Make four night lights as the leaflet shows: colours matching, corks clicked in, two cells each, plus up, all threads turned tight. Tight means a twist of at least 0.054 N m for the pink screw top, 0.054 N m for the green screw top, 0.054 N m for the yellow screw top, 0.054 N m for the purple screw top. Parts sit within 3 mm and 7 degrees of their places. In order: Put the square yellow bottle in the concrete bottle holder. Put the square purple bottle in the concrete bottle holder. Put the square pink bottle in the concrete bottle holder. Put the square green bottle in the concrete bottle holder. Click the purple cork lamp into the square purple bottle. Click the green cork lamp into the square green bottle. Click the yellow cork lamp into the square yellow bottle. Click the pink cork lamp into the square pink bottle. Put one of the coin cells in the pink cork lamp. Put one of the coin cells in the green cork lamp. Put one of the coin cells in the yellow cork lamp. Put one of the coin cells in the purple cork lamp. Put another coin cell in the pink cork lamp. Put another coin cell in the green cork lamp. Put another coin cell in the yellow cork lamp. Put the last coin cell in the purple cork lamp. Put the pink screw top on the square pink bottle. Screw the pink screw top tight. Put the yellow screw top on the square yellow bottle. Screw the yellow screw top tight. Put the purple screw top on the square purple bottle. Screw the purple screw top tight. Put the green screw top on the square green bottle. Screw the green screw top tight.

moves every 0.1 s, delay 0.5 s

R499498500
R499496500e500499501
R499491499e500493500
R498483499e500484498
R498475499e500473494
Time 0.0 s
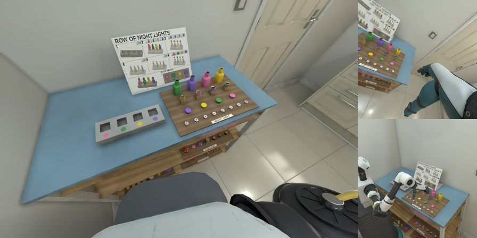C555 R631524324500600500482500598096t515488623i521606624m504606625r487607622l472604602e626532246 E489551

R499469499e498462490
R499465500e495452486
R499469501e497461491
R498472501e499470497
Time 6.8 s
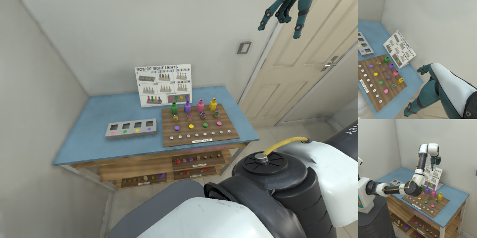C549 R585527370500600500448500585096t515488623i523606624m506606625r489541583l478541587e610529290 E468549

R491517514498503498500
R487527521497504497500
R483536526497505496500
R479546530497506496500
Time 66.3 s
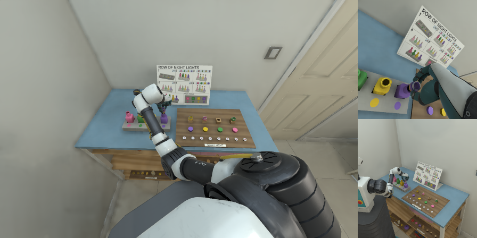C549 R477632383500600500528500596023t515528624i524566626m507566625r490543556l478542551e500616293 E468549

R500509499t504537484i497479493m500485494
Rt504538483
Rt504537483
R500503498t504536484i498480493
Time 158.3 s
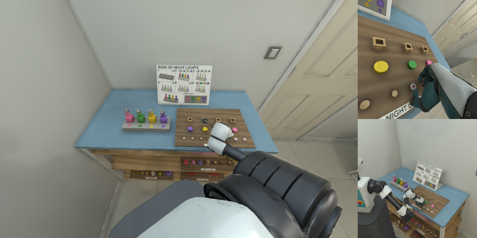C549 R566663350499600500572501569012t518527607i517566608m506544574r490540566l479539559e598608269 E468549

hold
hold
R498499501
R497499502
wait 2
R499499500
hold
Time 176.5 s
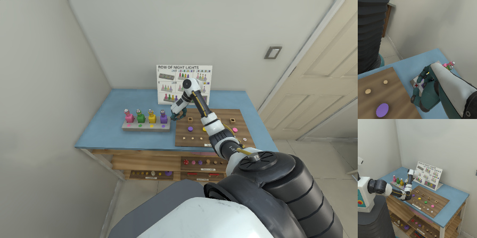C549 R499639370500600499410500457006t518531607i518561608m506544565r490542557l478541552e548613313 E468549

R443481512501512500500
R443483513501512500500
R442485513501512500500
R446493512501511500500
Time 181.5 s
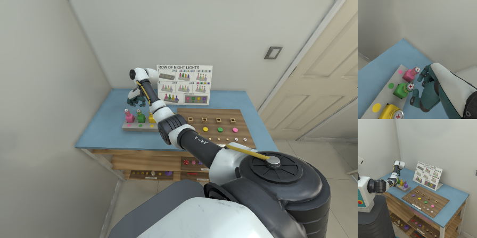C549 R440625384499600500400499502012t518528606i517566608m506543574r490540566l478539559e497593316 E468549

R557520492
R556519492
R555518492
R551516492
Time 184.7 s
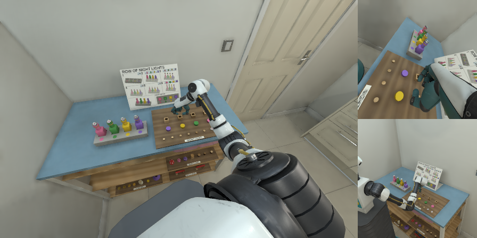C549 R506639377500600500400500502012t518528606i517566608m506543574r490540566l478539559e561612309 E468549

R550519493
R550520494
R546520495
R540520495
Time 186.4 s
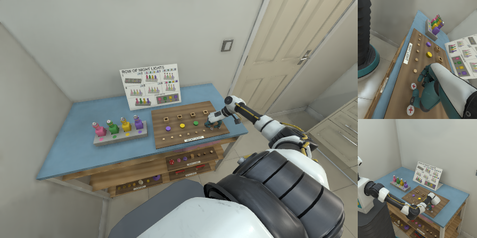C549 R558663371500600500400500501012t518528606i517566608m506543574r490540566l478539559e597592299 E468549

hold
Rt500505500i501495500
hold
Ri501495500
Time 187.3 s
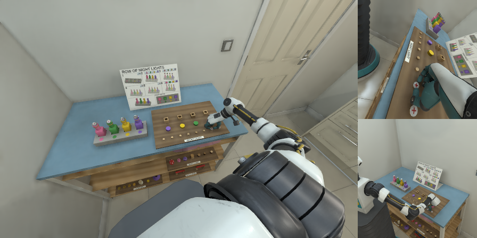C549 R557667371500600499400500502007t518531606i518563608m506543574r490540566l478539559e594595299 E468549

Rm500500497r500500497l500500498
Ri501496499m500500497r500500497l500500498
Rm500500497r500500497l500500498
Rm500500497r500500497l500501498
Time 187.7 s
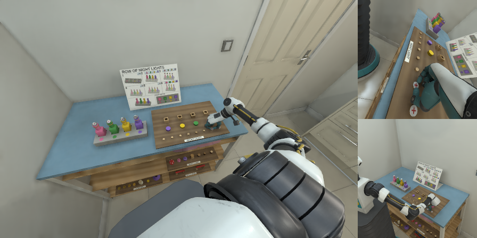C549 R558667371500600499400500502006t518531606i518561607m506543573r490540565l479539559e594595299 E468549

R497496499
R494490499m500501498r500501498l500501498
R482484499
R466480499
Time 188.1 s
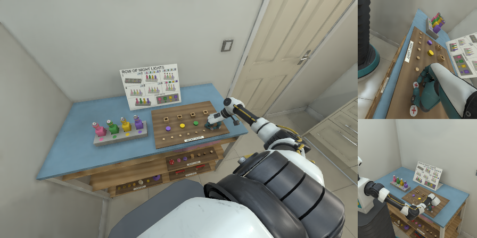C549 R558667371500600499400500502006t518532606i518561608m506543569r490540561l479540556e594595299 E468549

R451478498m500500499r500502499
R443479498
R440480498
R438481499
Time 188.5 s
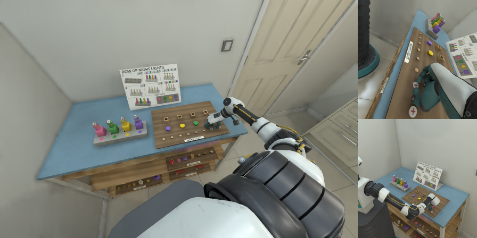C549 R557666371500600499400500502006t518532607i518561608m506544566r490540559l478541553e595595299 E468549

R439481499
R439482498
R440482498
R440482498
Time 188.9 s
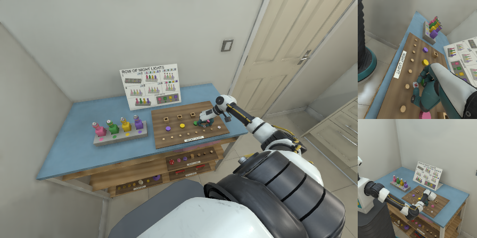C549 R541658371500600499400500502006t518532607i518561608m506544565r490542557l478541552e591598300 E468549

R439482498
R439482498
R439482498
R440481498
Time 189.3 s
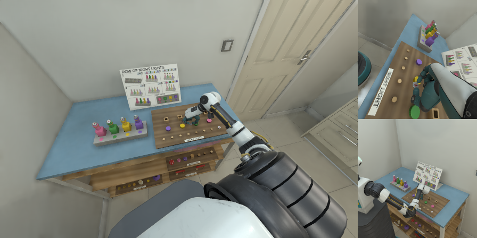C549 R518652370500600499400500502006t518532607i518561608m506544565r490543557l478541552e575612301 E468549

R440482497
R441481497501500500500
R441482497
R441481498
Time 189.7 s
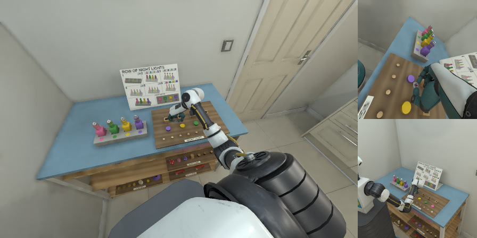C549 R495645370500600499400500502006t518532607i518561608m506544565r490543557l478541552e549620304 E468549

R441482497
R440481497
R439482497
R441482498
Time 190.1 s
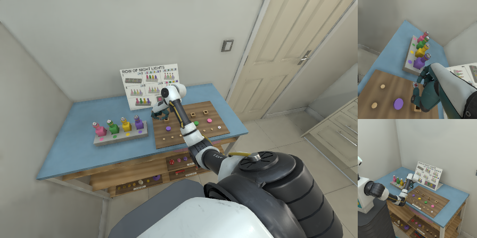C549 R474640369500600499400500502006t518532607i518561608m506544565r490543557l478541552e523619304 E468549

R441486497
R443491497
R455500497
R474507498
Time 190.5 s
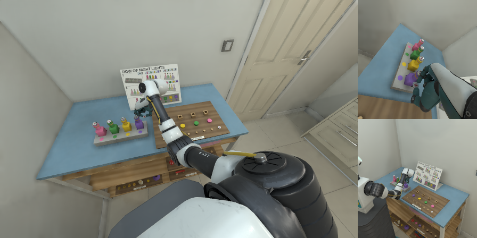C549 R448632369500600499400500502006t518532607i518561608m506544565r490543557l478541552e502610304 E468549

R490511499
hold
hold
hold
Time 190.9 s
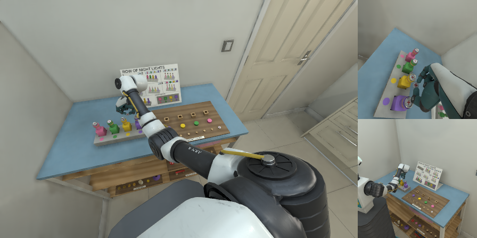C549 R425628368500600499400500502006t518532607i518561608m506544565r490543557l478541552e488597304 E468549

hold
hold
R500502498
R500505497
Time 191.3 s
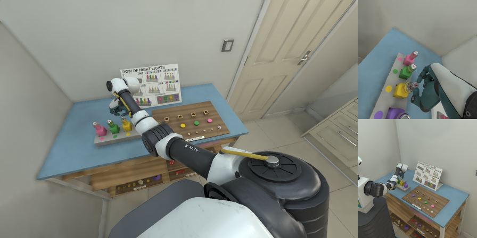C549 R419631368500600500400500502006t518532607i518561608m506544565r490543557l478541552e485593305 E468549

R500509497
R500509497
R500508498
R500505499
R500502499
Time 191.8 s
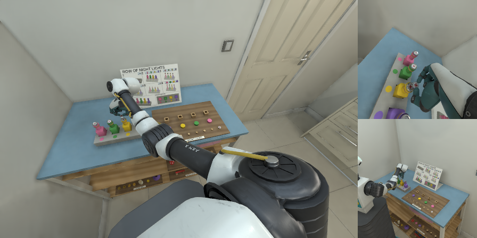C549 R419631368500600500400500502006t518532607i518561608m506544565r490543557l478541552e485594305 E468549

Ri500497499
Rt500501500i500499500
Rt500499500i500501500
Rt500496500i500503500
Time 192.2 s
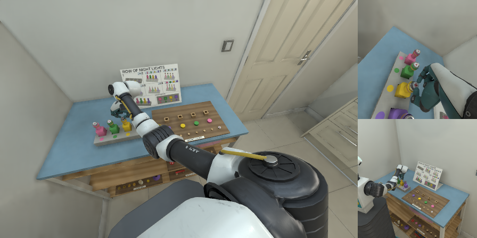C549 R419635367500600500400500502006t518532607i518561608m506544565r490543557l478541552e485595304 E468549

Rt500495501i500505500
Rt500497500m500499504r500498503l500500502
Rm500500506r500498504l500499503
Ri499501499m500499507r500497504
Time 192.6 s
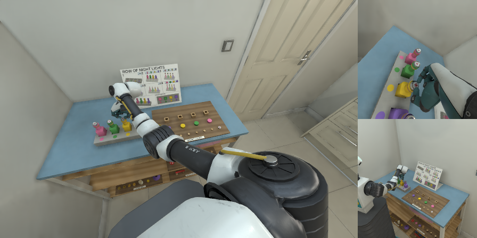C549 R419636368500600500400500502006t518532607i518561608m506544565r490543557l478541552e485595304 E468549

Rm500500505r500499505
Rm500500503l500500502
Rm500500502r500501504
Rr500500502
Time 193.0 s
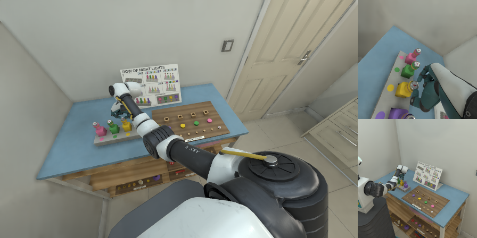C549 R419636368500600500400500502012t518527607i518565608m506544565r490542558l478541553e485595304 E468549

Rm500500501l500500502
hold
R500495498l501499502
R501487498
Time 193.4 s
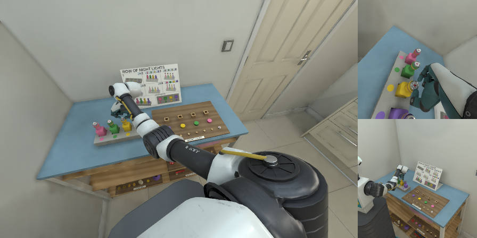C549 R419636368500600500400500502012t518527607i517566607m506543572r491540563l478540555e485595304 E468549

R512481499
R529478500
R547484501
R557494501
R561505501
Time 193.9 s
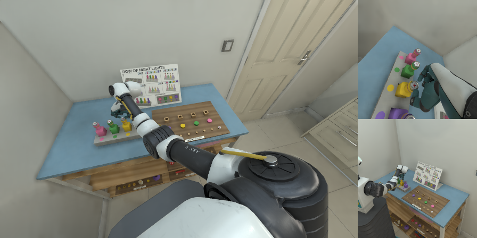C549 R419635367500600500400500502012t518527607i517566607m506543574r491540566l478539559e485595304 E468549

R562511501
R561512502
R561513501
R560512501
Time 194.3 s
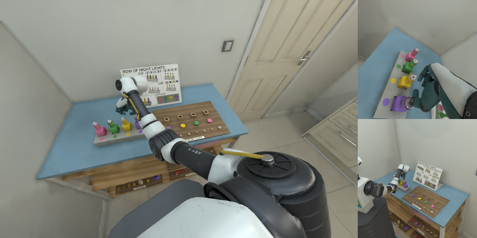C549 R428629368500600500400500502012t518527607i517566607m506543574r491540566l479539559e490600304 E468549

R561512501
R561512501
R561512501
R561513501
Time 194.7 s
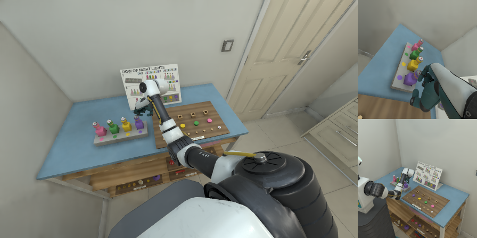C549 R455633369500600500400500502012t518527607i517566607m506543574r491540566l479539559e505612304 E468549

R560512502
R559512501
R560512501
R560512501
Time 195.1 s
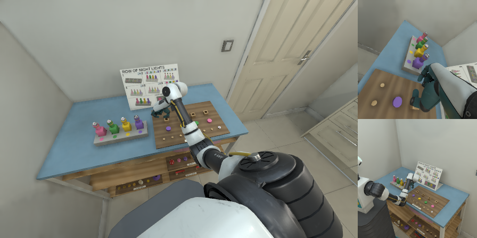C549 R479638370500600500400500502012t518527607i517566607m506543574r491540566l479539559e528619305 E468549

R561512501
R560512501
R560512502
R561512502
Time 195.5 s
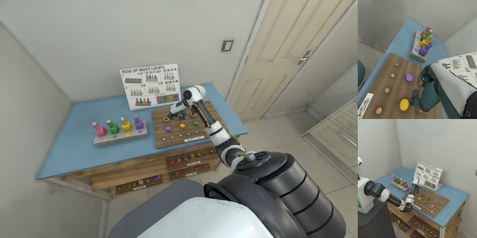C549 R502644371500600500400500502012t518527607i517566607m506543574r491540566l479539559e555618305 E468549

R561512502
R559513501
R560513502
R558513502
